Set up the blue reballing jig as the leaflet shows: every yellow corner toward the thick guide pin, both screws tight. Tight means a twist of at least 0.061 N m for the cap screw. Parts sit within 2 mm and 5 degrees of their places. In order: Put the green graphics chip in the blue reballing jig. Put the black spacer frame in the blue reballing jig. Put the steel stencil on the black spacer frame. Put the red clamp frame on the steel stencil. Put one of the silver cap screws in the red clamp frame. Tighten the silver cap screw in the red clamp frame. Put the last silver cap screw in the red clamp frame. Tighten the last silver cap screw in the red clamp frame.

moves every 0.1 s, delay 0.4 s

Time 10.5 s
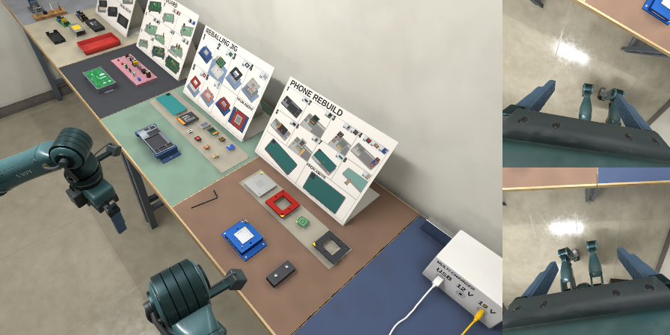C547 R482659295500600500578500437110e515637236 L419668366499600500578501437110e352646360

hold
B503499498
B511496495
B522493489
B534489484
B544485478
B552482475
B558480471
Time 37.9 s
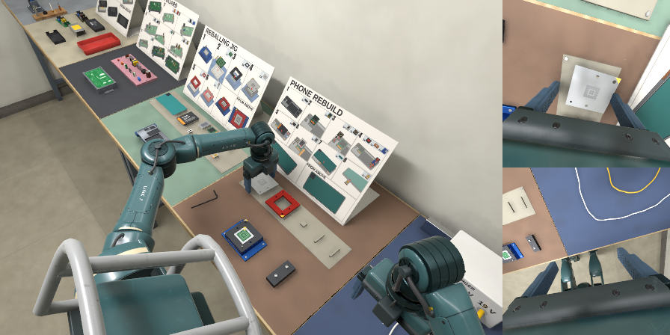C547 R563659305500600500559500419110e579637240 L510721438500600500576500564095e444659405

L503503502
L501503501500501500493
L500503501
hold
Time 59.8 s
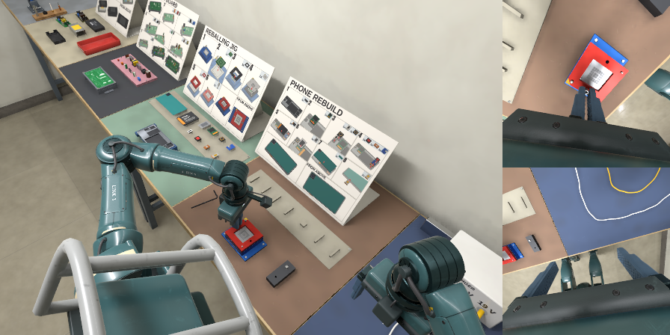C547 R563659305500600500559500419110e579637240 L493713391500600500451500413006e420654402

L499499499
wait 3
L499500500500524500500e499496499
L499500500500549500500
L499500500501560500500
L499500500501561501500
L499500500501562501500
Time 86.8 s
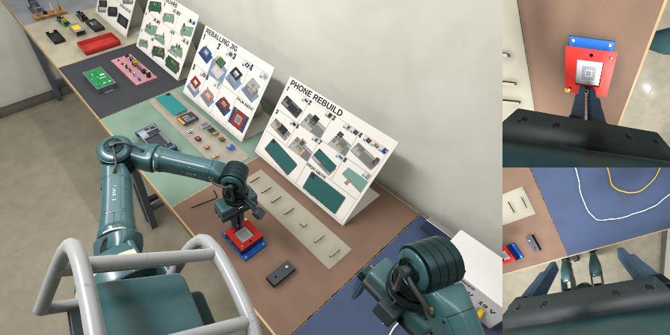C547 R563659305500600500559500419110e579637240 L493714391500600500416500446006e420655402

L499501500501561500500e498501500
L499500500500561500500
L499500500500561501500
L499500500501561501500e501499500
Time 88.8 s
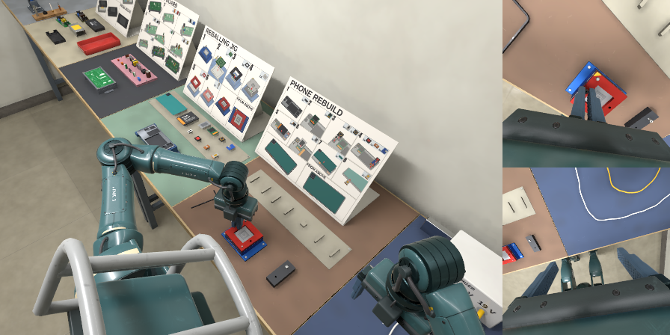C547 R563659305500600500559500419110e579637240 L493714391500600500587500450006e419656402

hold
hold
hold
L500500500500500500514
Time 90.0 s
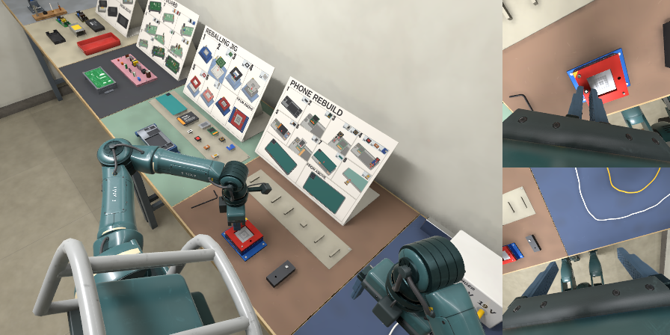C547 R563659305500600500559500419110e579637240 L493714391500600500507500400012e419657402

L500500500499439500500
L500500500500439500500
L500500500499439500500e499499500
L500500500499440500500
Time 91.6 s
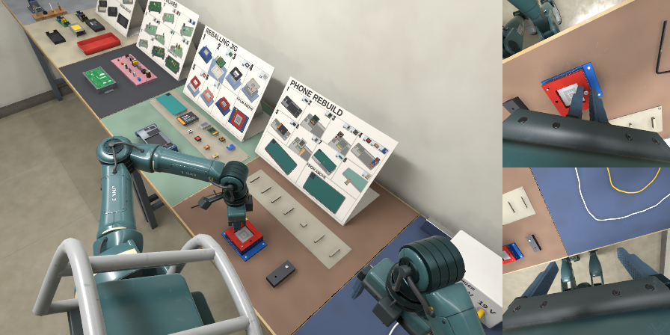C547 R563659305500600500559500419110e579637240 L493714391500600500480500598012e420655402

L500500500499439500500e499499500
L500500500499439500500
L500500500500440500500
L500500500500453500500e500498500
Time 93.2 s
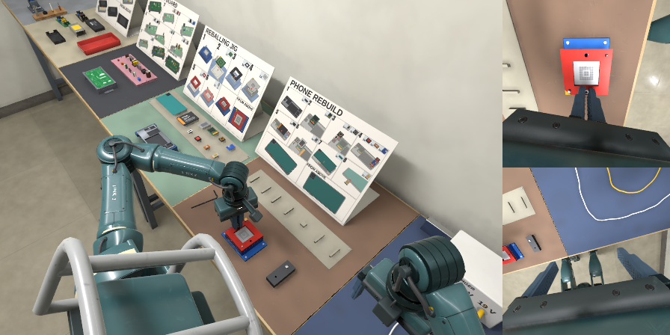C547 R563659305500600500559500419110e579637240 L493714391500600501411500455006e420654402

L499500499501561501500
L498500499500560500500e499499499
L498500500500560501500
L498500500501560501500
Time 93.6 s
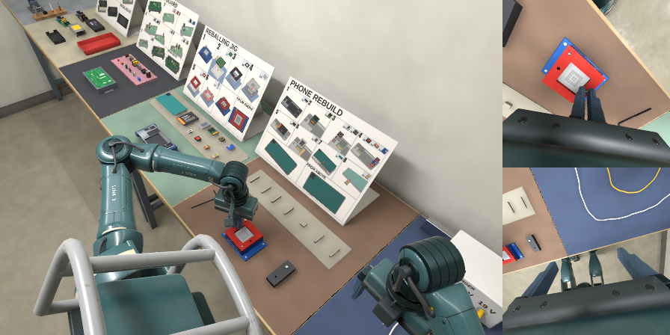C547 R563659305500600500559500419110e579637240 L494714391500600500411500546006e420654402

L498500500501560501500
L498500500500561501500
L498500500501561501500e500499500
L498500500501560501500
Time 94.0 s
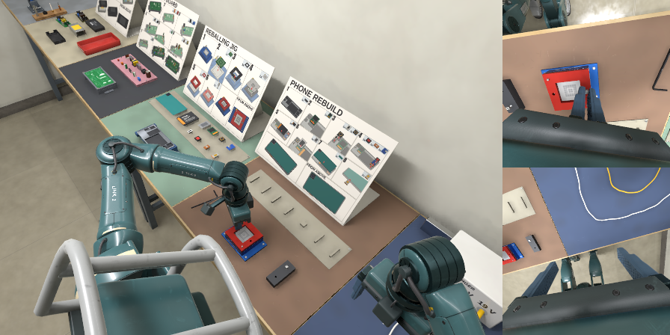C547 R563659305500600500559500419110e579638240 L494714391501600500466500594006e419655402

L498500500501560501500
L498500500500561501500
L498500501501560501500e500500500
L499500501501560501500
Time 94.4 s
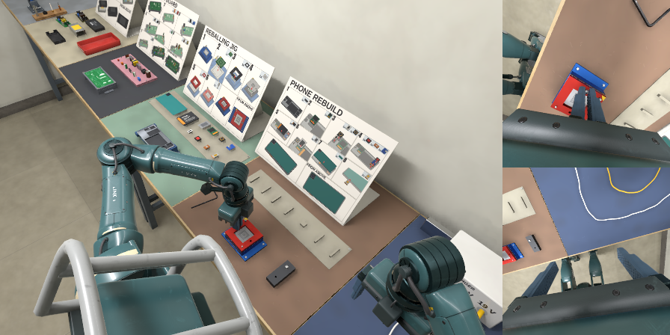C547 R563659305500600500559500419110e579637240 L494714391500600500549500587006e419656402

L499500501501560501500
L499500501501560501500
L499500501501560500500e499498499
L499500501501555500500
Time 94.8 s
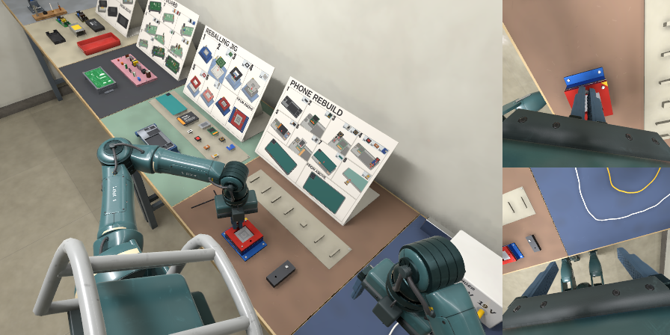C547 R563659305500600500559500419110e579637240 L494714391500600500600500509006e419656402

L499500500501547500500
L499500500501537501500
L500500500500528501500
L500500500500520500500
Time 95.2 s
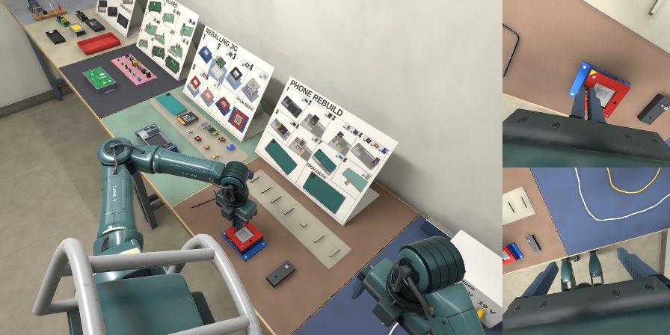C547 R563659305500600500559500419110e579637240 L493714391500600500572500430006e420656402

L500500500500514500500
L500500500500510500500
L500500500500507500500
L500500500500504500500
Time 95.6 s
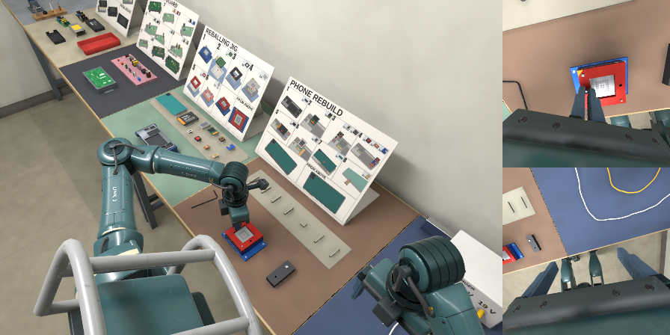C547 R563659305500600500559500419110e579637240 L493714391500600500524500403006e420656402

hold
hold
L500500500500500500514
L500500500500500500508
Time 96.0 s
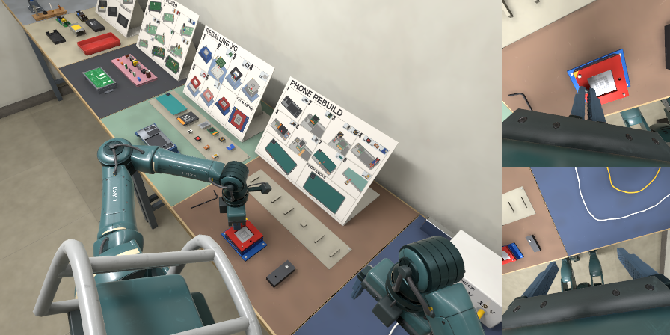C547 R563659305500600500559500419110e579637240 L493714391500600500509500400006e419657402

hold
hold
hold
hold
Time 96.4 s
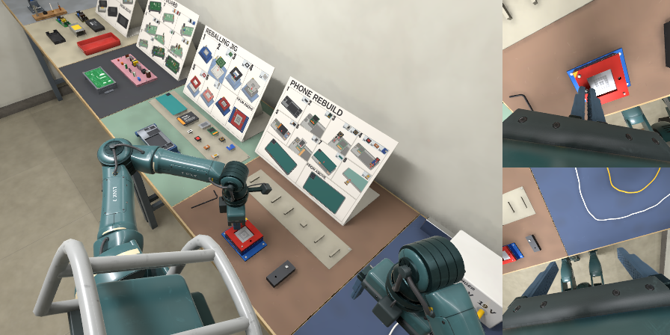C547 R563659305500600500559500419110e579637240 L493714391500600500507500400007e420657402

L500500500500500500485
hold
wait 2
L500500500500502500500
L500500500500504500500
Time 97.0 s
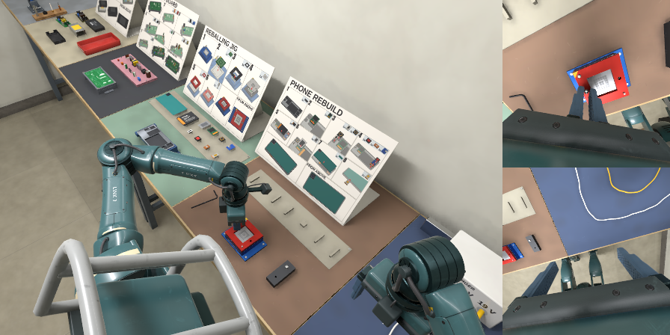C547 R563659305500600500559500419110e579637240 L493714391500600500507500400010e420657402

L500500500500505500500
L500500500500505500500
L500500500500505500500
L500500500500504500500
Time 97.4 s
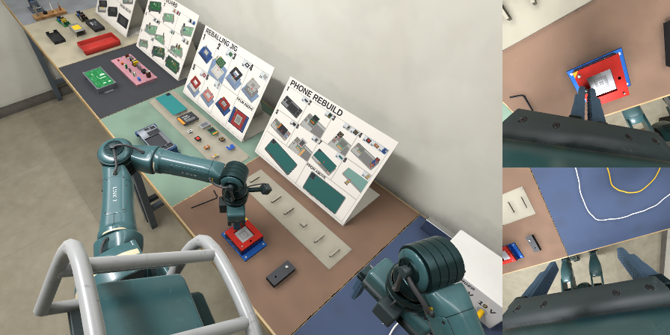C547 R563659305500600500559500419110e579637240 L493714391500600500505500400007e420657402

L500500500500503500500
hold
hold
L500500500500500500514
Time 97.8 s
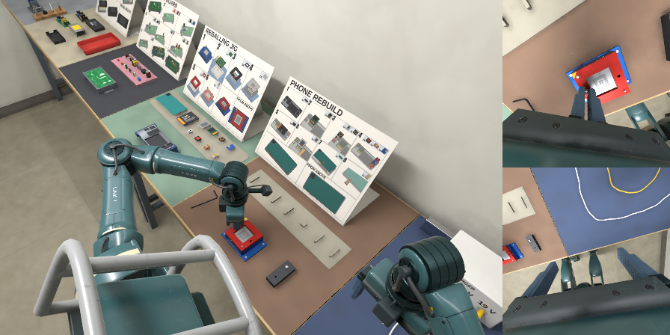C547 R563659305500600500559500419110e579637240 L493714391500600500498500400007e420657402

L500500500500500500505
hold
hold
L500500500500499500500
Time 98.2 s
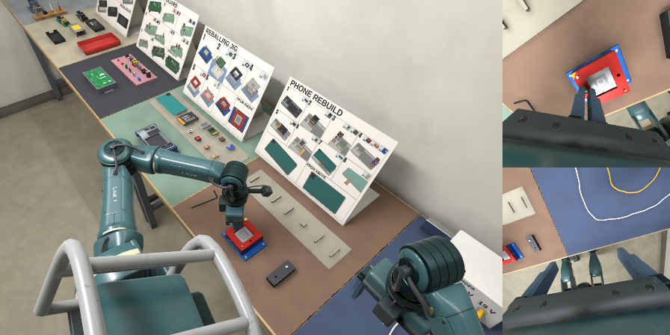C547 R563659305500600500559500419110e579637240 L493714391500600500497500400007e420657402

L500500500500492500500
L500501500500486500500
L500501500500489500500
hold
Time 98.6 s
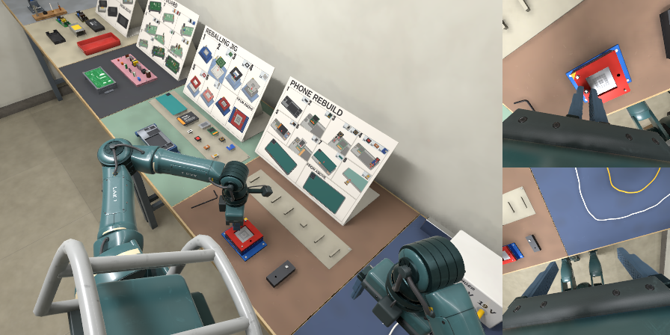C547 R563659305500600500559500419110e579637240 L493714391500600500497500400012e420657402

hold
L500500500500500500488
hold
hold
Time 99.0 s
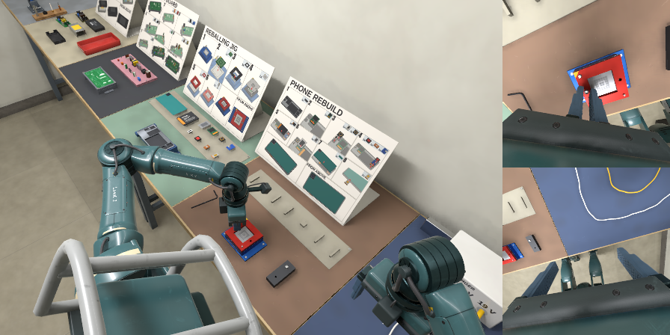C547 R563659305500600500559500419110e579637240 L493715391500600500511500401012e420657402

hold
L500500500500501500500
L500500500500504500500
L500500500500508500500
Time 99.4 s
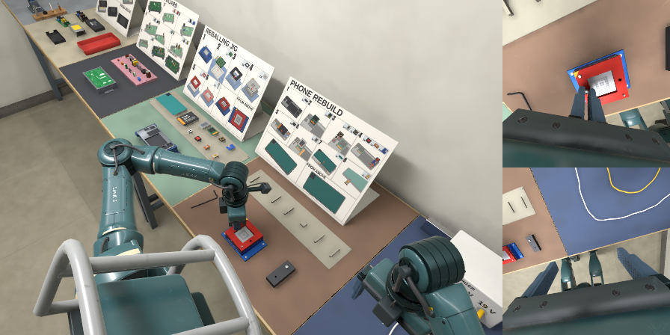C547 R563659305500600500559500419110e579637240 L493715391500600500511500401007e420657402

L500500500500508500500
L500500500500507500500e499497500
L500500500500506500500
L500500500501505500500
hold
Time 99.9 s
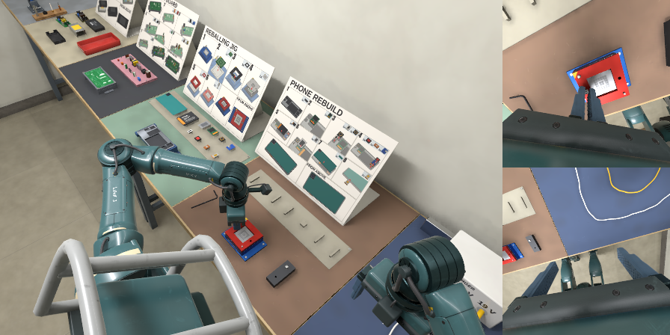C547 R563659305500600500559500419110e579637240 L493715391500600500506500400007e420657402

L500500500500501500500
hold
hold
L500500500500500500515
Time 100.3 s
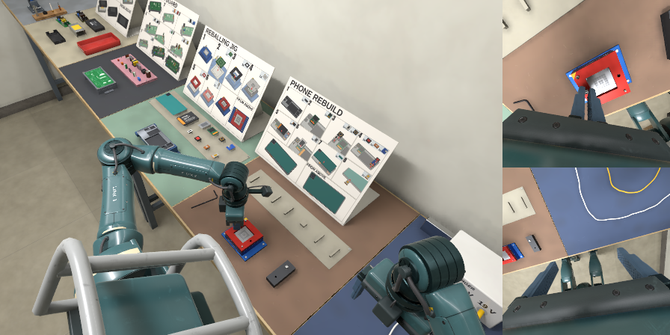C547 R563659305500600500559500419110e579637240 L493715391500600500497500400007e420657402

L500500500500500500508
hold
hold
hold
hold
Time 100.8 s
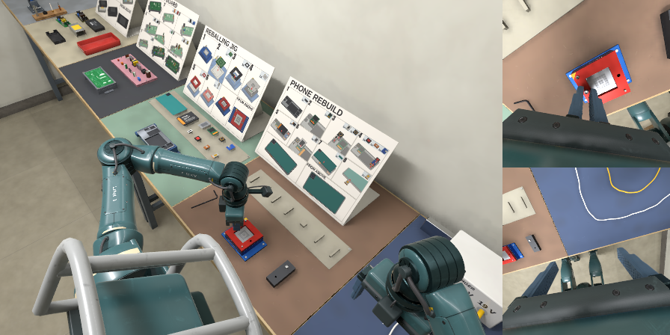C547 R563659305500600500559500419110e579637240 L493715391500600500497500400012e420657402

L501493498500496500500
L504487496500490500509
L512487490500479500500
L518492485499467500500
L521496482499459500500e526487502
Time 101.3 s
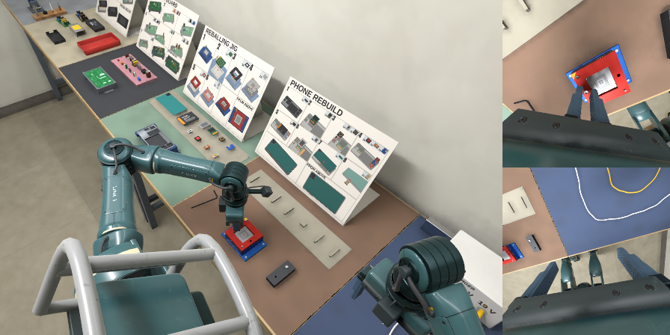C547 R563659305500600500559500419110e579637240 L493715391500600500497500400015e420657402

L520499482499456500500
L519499484500454500500
L518500485499454500500
L517500485499454499500
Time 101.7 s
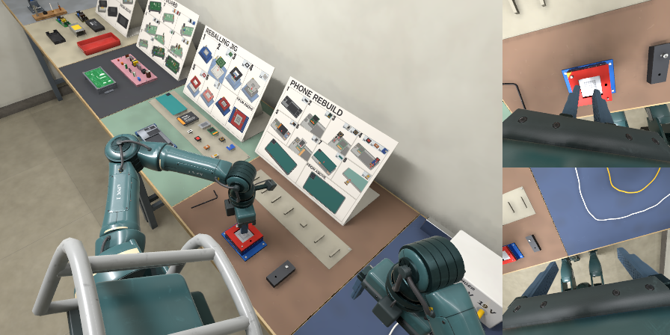C547 R563659305500600500559500419110e579637240 L499710386500600500532500405024e425654403

L517500485500454499500e522491498
L517500486500454500500e520489498
L516500486499454500500e520490497
L516500486499454500500e521492496
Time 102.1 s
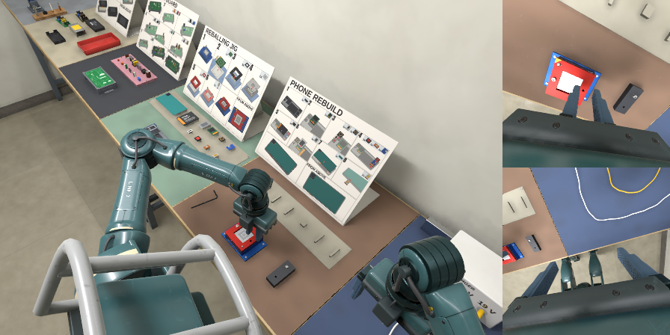C547 R563659305500600500559500419110e579637240 L507710380499600500583500445024e435650404

L517500485500454500500e523492495
L518500485500454500500e523492494
L518500484499455499500e522492493
L518501485499458499500e521492493
